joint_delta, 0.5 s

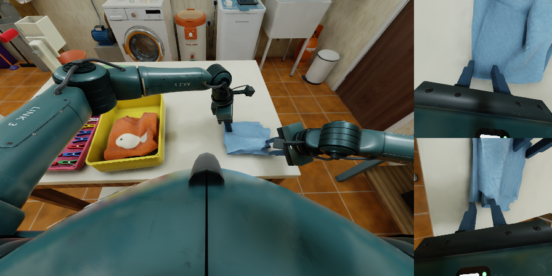R joints 69 75 -97 136 -136 51 -36, 375 -218 911, 44 26 -86, 82 27 50, 29. L joints 81 4 -99 71 -89 64 -31, 486 -88 897, 0 -27 -96, -99 12 -3, 36. Torso joints 438. Base. Head 0 55. Camera 101 0 1355, 57 0 -82, 0 -100 0

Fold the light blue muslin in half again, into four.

R511523499498553480437500 L499500498499498499500499 B500500500 E500500
